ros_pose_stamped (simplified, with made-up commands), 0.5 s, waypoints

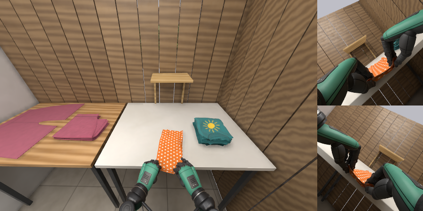R 417 -24 818, 60 37 -71, 62 35 70, 0, tips 14 39 124, 22 49 125, 3 48 126, -12 47 122, -27 89 109. L 416 63 817, 67 -20 -71, -69 20 -70, 0, tips 15 -38 125, 21 -49 125, 4 -48 126, -13 -47 121, -28 -49 110. Base. Camera 126 14 1369, 84 13 -52, 15 -99 -1
right_pose: {position: {x: 0.4170, y: -0.0243, z: 0.8178}, orientation: {x: 0.463, y: 0.800, z: 0.335, w: 0.180}}
right_gripper: {position: 0.0000}
right_thumb: {thumb_x: 0.0142, thumb_y: 0.0390, thumb_z: 0.1243}
right_index: {index_x: 0.0224, index_y: 0.0490, index_z: 0.1253}
right_middle: {middle_x: 0.0031, middle_y: 0.0476, middle_z: 0.1257}
right_ring: {ring_x: -0.0123, ring_y: 0.0471, ring_z: 0.1220}
right_little: {little_x: -0.0275, little_y: 0.0890, little_z: 0.1091}
left_pose: {position: {x: 0.4162, y: 0.0629, z: 0.8170}, orientation: {x: -0.555, y: 0.740, z: -0.306, w: 0.224}}
left_gripper: {position: 0.0000}
left_thumb: {thumb_x: 0.0149, thumb_y: -0.0378, thumb_z: 0.1251}
left_index: {index_x: 0.0211, index_y: -0.0490, index_z: 0.1252}
left_middle: {middle_x: 0.0037, middle_y: -0.0485, middle_z: 0.1261}
left_ring: {ring_x: -0.0127, ring_y: -0.0473, ring_z: 0.1214}
left_little: {little_x: -0.0276, little_y: -0.0490, little_z: 0.1096}
base: {forward: 0.0000, left: 0.0000, turn_left: 0.000}

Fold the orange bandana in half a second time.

right_pose: {position: {x: 0.4305, y: -0.0263, z: 0.8425}, orientation: {x: 0.489, y: 0.811, z: 0.297, w: 0.125}}
right_thumb: {thumb_x: 0.0201, thumb_y: 0.0766, thumb_z: 0.1030}
right_index: {index_x: 0.0184, index_y: 0.0260, index_z: 0.1133}
right_middle: {middle_x: 0.0055, middle_y: 0.0354, middle_z: 0.1191}
right_ring: {ring_x: -0.0123, ring_y: 0.0470, ring_z: 0.1220}
right_little: {little_x: -0.0279, little_y: 0.0878, little_z: 0.1100}
left_pose: {position: {x: 0.4305, y: 0.0642, z: 0.8410}, orientation: {x: -0.576, y: 0.754, z: -0.267, w: 0.169}}
left_thumb: {thumb_x: 0.0210, thumb_y: -0.0782, thumb_z: 0.1027}
left_index: {index_x: 0.0184, index_y: -0.0259, index_z: 0.1132}
left_middle: {middle_x: 0.0052, middle_y: -0.0363, middle_z: 0.1193}
left_ring: {ring_x: -0.0127, ring_y: -0.0481, ring_z: 0.1219}
left_little: {little_x: -0.0275, little_y: -0.0490, little_z: 0.1096}
base: {forward: -0.0001, left: -0.0001, turn_left: 0.000}
